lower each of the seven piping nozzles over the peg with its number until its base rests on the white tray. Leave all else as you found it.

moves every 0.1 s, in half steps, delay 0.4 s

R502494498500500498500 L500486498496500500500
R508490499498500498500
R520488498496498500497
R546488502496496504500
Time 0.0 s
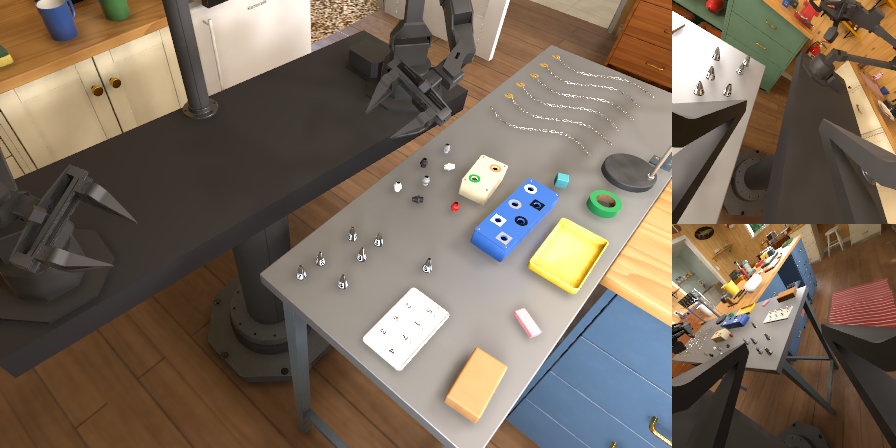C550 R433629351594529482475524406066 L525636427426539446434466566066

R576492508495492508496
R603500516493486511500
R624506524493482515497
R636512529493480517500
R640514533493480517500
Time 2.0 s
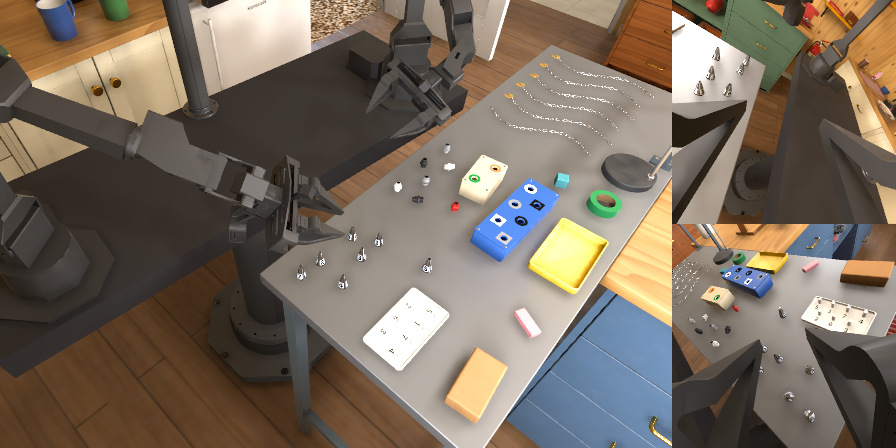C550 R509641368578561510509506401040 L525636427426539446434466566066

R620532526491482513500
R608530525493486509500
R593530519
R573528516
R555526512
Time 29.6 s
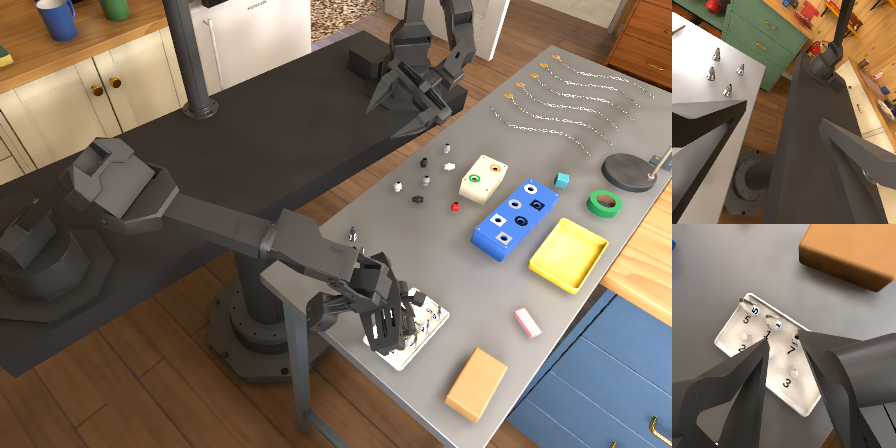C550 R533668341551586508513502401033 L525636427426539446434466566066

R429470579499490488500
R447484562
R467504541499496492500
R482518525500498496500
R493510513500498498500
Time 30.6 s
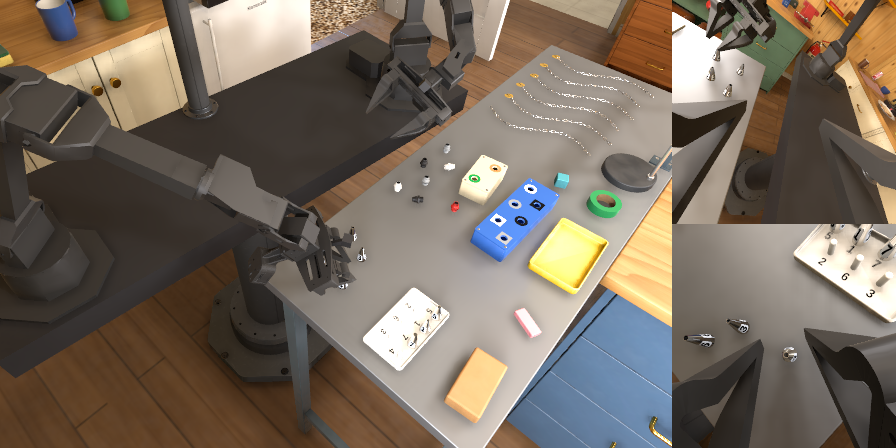C550 R510669365551585514525501403038 L525636427426539446434466566066

R500514502
R500526502500500498496
R500532502500500498500
R502526502500500498496
R502518502
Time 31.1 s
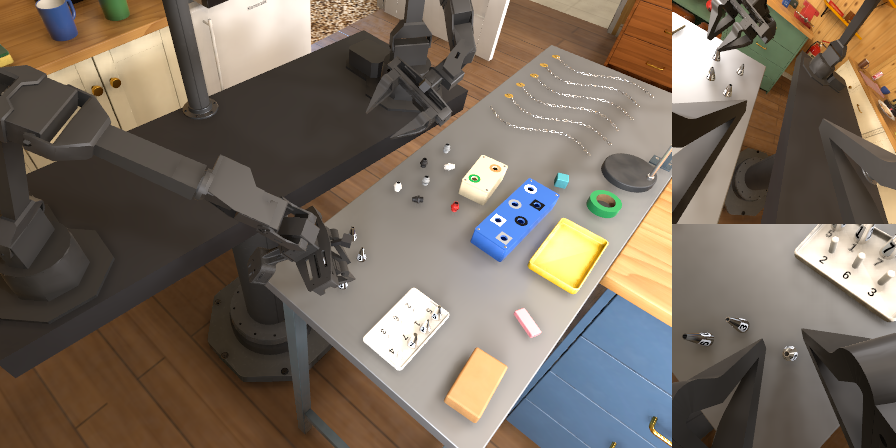C550 R510670365551585513525500403034 L525636427426539446434466566066

hold
hold
hold
hold
R502496502500500498496
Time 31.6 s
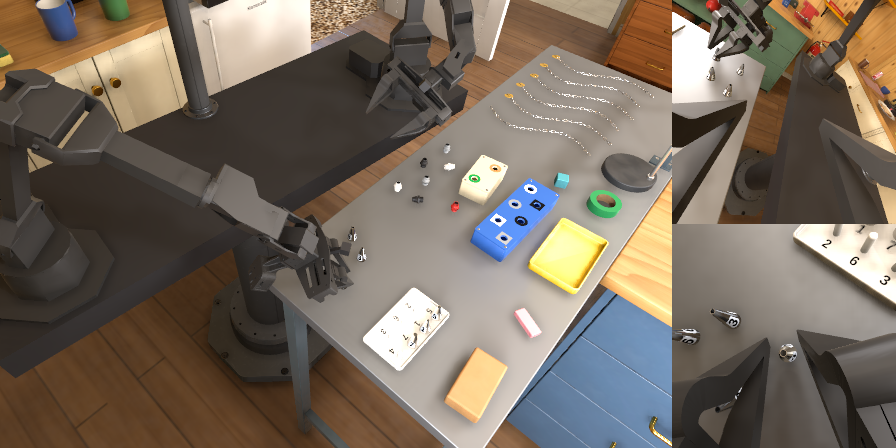C550 R510675365551585513525500403026 L525636427426539446434466566066

hold
R502496502500500498496
hold
R502496502500500498496
hold
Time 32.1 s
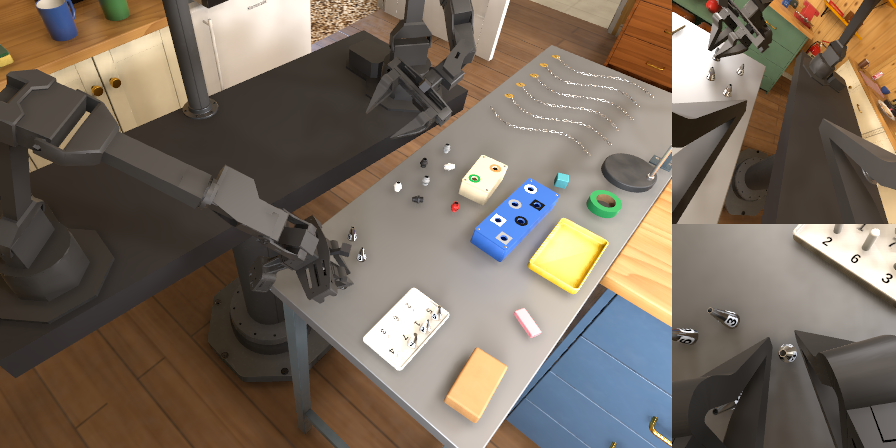C550 R510676365551585513525500403022 L525636427426539446434466566066

R502496502500500498496
hold
R502496502500500498497
hold
hold
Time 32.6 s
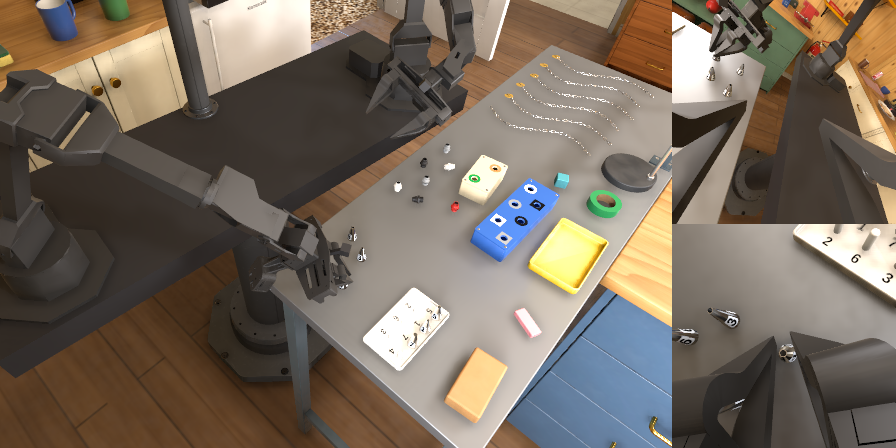C550 R510676366551585513525500403010 L525636427426539446434466566066

hold
R506460500498500494500
R510426499499500490500
R515394489499504488500
R524370474499506488500
R538376447499512490500
R550404424498516494500
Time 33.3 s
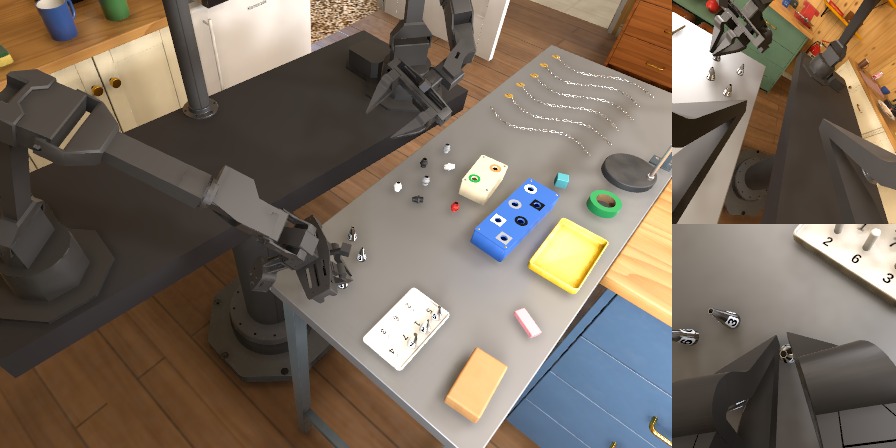C550 R510676366552585513525500403009 L525636427426539446434466566066

R562426405498518496500
R567452395498518498500
R569472389500518498500
R569480387500520498500
R565486393498518498500
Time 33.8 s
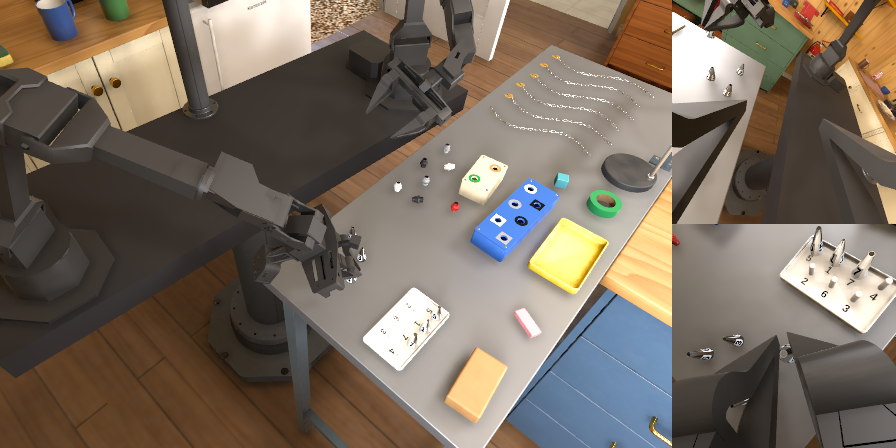C550 R514662359553584511519501402009 L525636427426539446434466566066

R558492404498516498500
R548496422498510496500
R539500441
R527506460500502496500
R516512477
